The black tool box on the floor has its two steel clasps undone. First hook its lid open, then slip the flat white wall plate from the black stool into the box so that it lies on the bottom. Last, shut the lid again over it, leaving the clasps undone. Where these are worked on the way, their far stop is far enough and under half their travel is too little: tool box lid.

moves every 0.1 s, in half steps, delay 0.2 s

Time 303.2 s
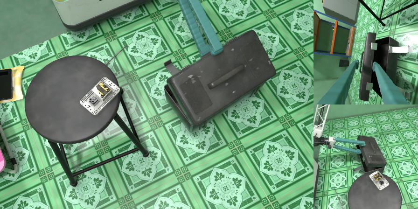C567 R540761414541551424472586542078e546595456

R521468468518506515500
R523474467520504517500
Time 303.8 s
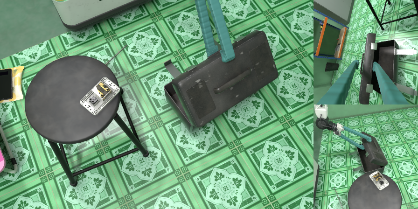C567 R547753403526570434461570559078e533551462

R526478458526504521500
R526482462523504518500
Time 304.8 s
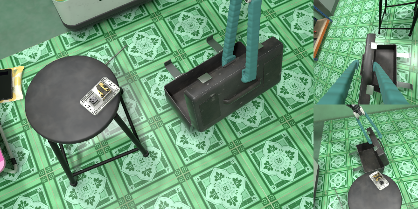C567 R560748384504590456450539577078e521533462

R536520444489500493500
R535520446489500493500
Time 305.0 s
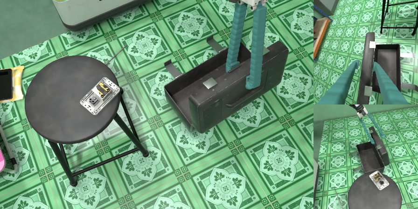C567 R564750378505589455450541576078e522538459

R533520452490500495500
R528520457492498494500
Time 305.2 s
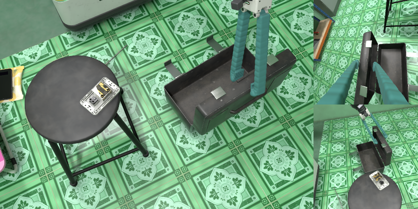C567 R567752373506587452451545575078e523542457

R527520460492498494500
R522512465492498494500
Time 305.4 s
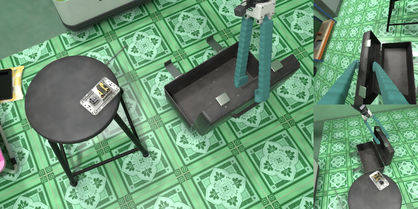C567 R570755368508586450452547574078e524546456

R515498476
R506486487
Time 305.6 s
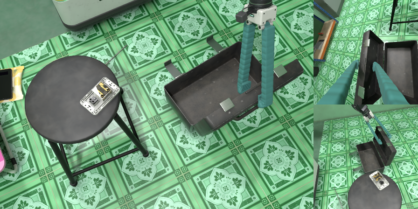C567 R573756364509585448453550573078e525549454

R503488495
hold
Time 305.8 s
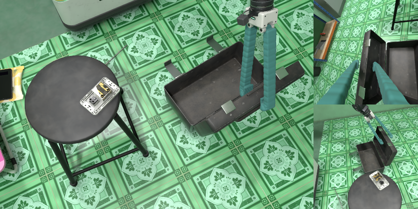C567 R574755363510584447453551572078e525548454

R500500500
hold
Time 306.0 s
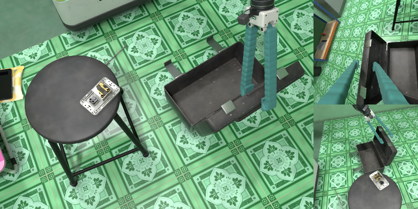C567 R574755363510584447453551572078e525548454

R500498500
R496478508
R489450516500502500500
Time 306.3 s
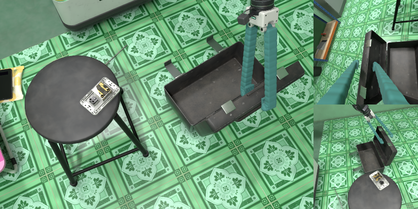C567 R574755363510584447453551572078e525548454

R478424524
R468412525499500503500
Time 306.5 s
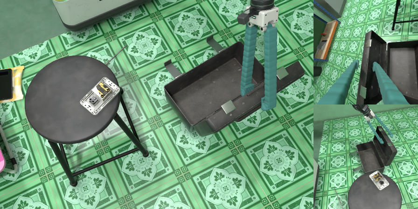C567 R573752364510584447453551572078e524544456

R449414517498498507500
R428426505499498511500
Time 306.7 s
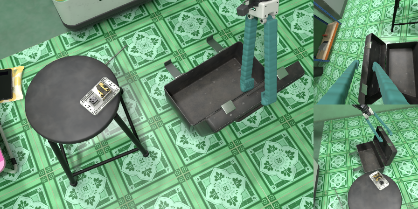C567 R571743366510584446453552572078e520535459

R414438494501498515500
R408444490499496517500
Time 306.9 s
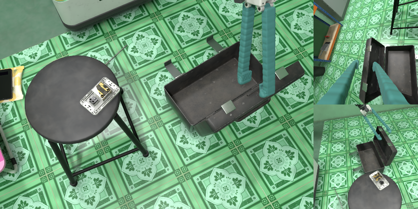C567 R565735368509583445451551570078e516528461

R408448490497496518500
R404452489497498518500
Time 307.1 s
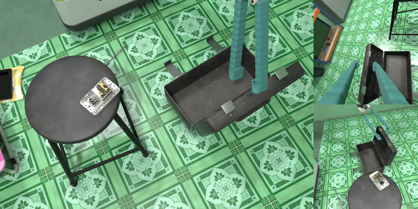C567 R556728367506584445448549570078e510522462

R403452487499498517500
R403454487500498519500
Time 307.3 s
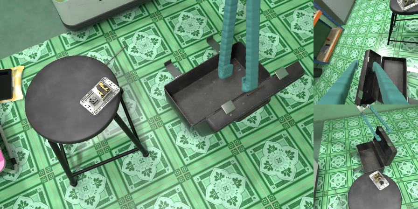C567 R547723366503583445444547568078e505517462

R401456488500498519500
R402460490500498519500
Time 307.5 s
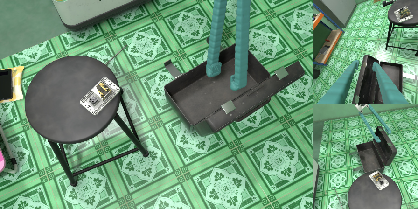C567 R537718364499583444440544567078e500512462

R399462487500498519500
R401464486500498519500
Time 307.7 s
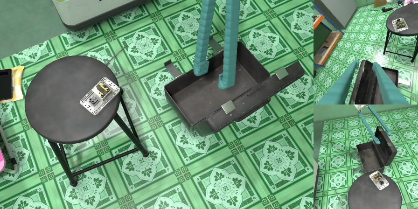C567 R527713363495583444437541566078e495508462

R401464486500498519500
R400468489502500520500
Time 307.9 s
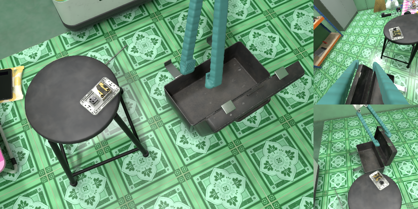C567 R516709362491582444433537565078e490505462

R397468487502500520500
R397474487502500520500
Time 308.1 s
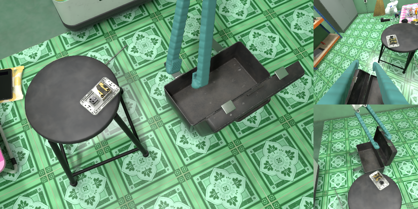C567 R506706361487582444430533564078e485502462

R397474487504500520500
R395478488504500520500
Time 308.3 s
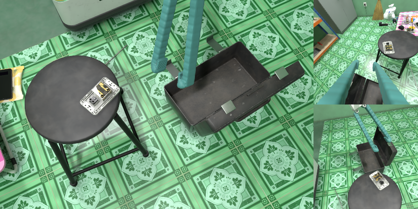C567 R495703359483582445428528564078e480499461

R394480486504500520500
R397486487506500519500
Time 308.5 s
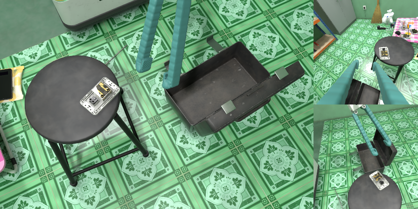C567 R484700358478581446426522564078e476497460

R397486487506502519500
R397488487508502518500
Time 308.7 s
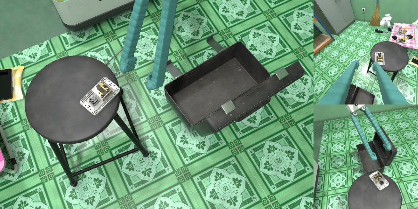C567 R473698357474581448424516563078e471496459

R408492488507502516500
R421494490506502513500
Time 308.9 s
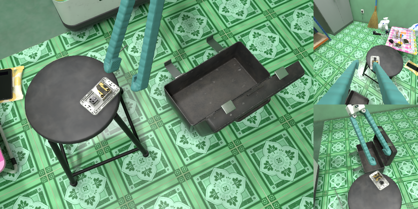C567 R463697355469581450424510564078e467496457

R443498493504502511500
R461498496502502508500
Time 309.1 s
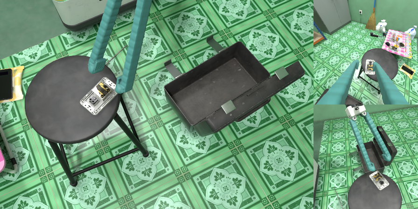C567 R453696354465581452423505564078e463496455

R480502498502500506500
hold
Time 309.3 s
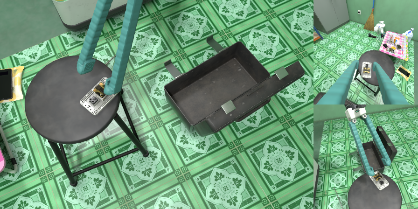C567 R448696354463580454424502564078e462496454

hold
hold
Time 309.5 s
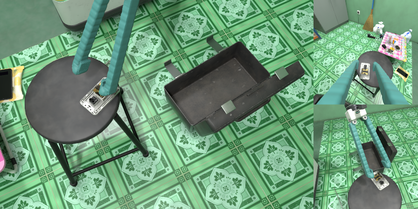C567 R446696353462580454423500564078e461497453

R500526500
R498552501
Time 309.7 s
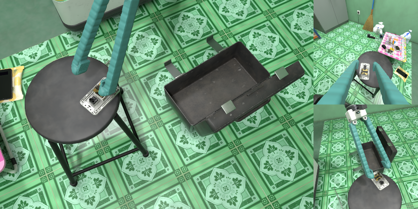C567 R446696353461580454423500564078e462497453

R498562501
R498552501
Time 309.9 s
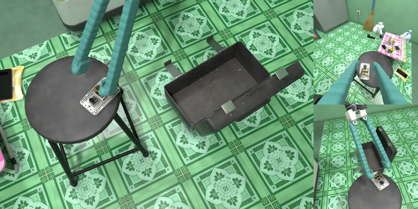C567 R446700353461580454423500564078e463500450

R501546502
R500540500500500500460
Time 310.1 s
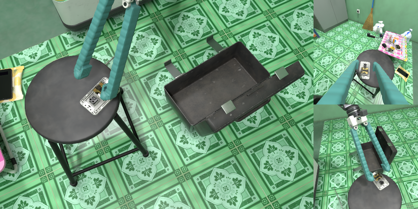C567 R446706353461580454424500565078e465504447

R500532500499500498460
R500526500499500498460
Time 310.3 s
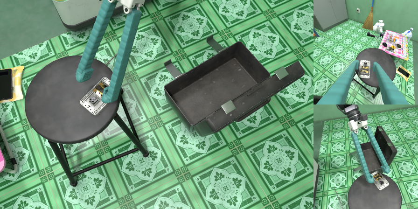C567 R446710353461580454424499565078e466507444

R500512500
R500504500
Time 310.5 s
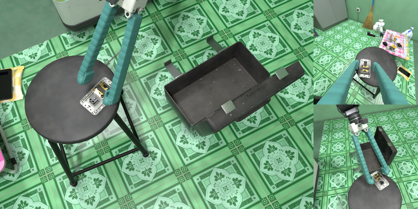C567 R446714353461580454424500565078e467509442

R500500500500498500460
R500500500500500500460
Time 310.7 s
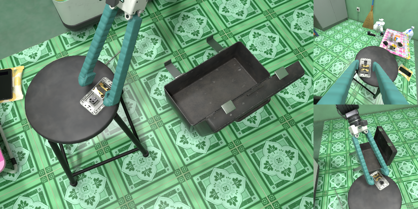C567 R446715353461580454424500565069e467510442

R500500500500500500460
R500500500500500500460
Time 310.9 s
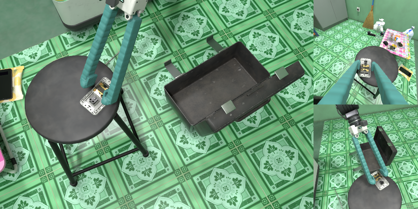C567 R446715353461580454423500564052e467510442

R498500501500500500490
R498500501500500500490
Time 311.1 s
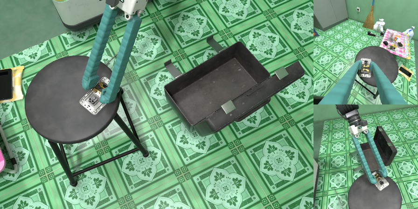C567 R446715353461580454423500564045e467510442

R500500500500500500490
hold
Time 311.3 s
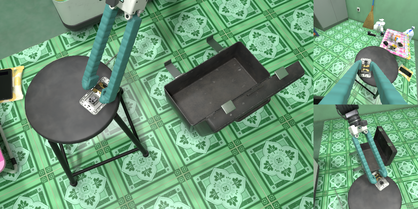C567 R446715353461580454423500564044e467510442

hold
hold
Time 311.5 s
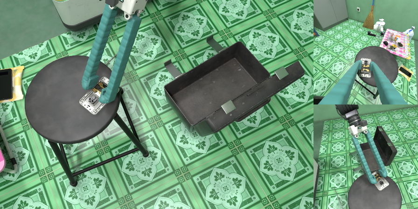C567 R446715353461580454423500564044e467510442

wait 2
R501478504
R506454506
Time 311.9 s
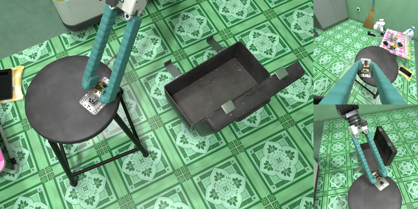C567 R446715353461580454423500564044e467510442

R516434511501496502500
R526436515501492504500
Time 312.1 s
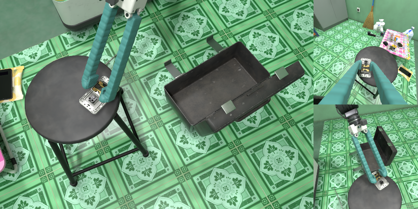C567 R446710354462580453423501564044e466506445

R548456524499482509500
R567484533499472511500
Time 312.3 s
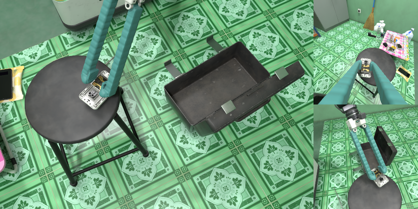C567 R449704356462579452421500562044e466501450

R581504535497468511500
R583512536499466511500
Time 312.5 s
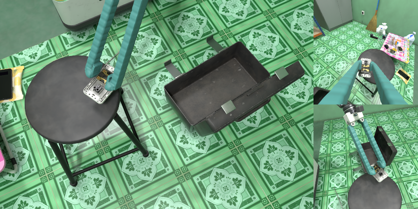C567 R456702359464578448416497554044e470500454

R585520535499464511500
R586526537501464508500
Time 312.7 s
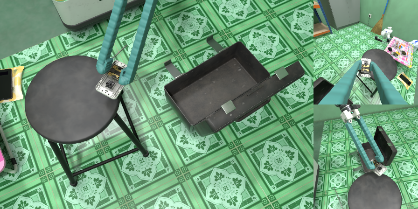C567 R464703362467576444410493544044e477501457

R586534539500464506500
R588540539501464504500
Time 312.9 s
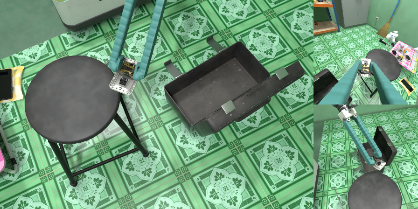C567 R473705366471574439406489532044e483503459

R588544539501466504500
R586548537503466503500
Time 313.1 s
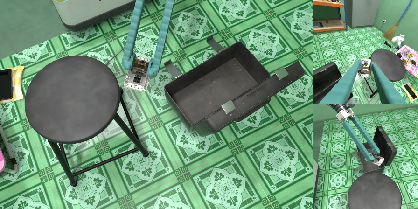C567 R483709370477573436403487520044e489506460

R584554538504466501500
R581558535504468499500
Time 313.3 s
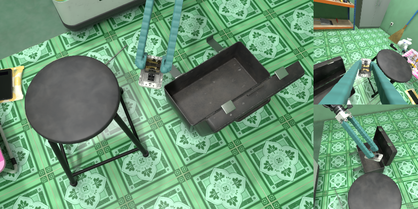C567 R492714374483573434402485508044e495510460

R579562535504470499500
R576564534506472498500
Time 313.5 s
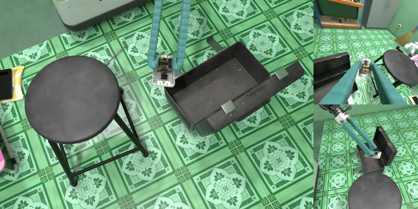C567 R500720378490574433401484497044e500515460

R576566532505474496500
R573570531504474494500
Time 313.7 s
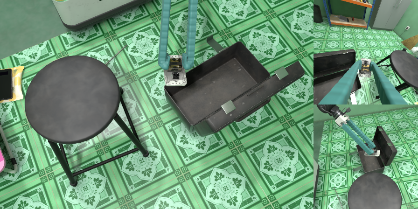C567 R508727382496575433402484487044e506520459

R571572530506474494500
R569574530506476494500
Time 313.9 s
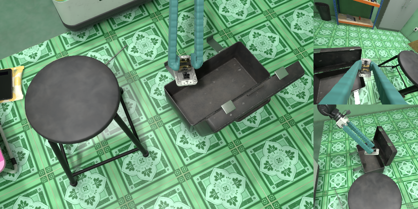C567 R516734385503575434403485479044e510526457

R569576530506478494500
R566578529506478492500
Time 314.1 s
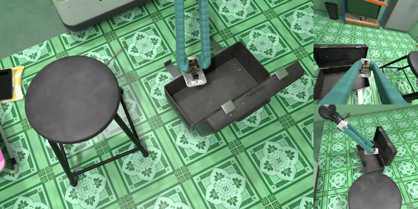C567 R523742388509577436405487471044e514533455

R564578528508478491500
R561580526508480491500
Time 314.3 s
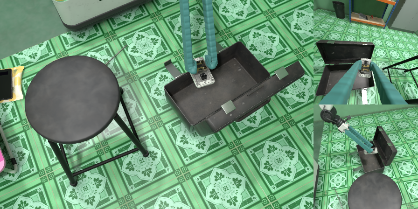C567 R530750392515577438407489464044e518540453

R559580525508482491500
R558578523508482491500
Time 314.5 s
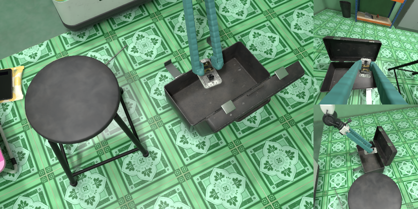C567 R537759395521578442410492457044e521547451

R549570520508484491500
R538558515506486492500
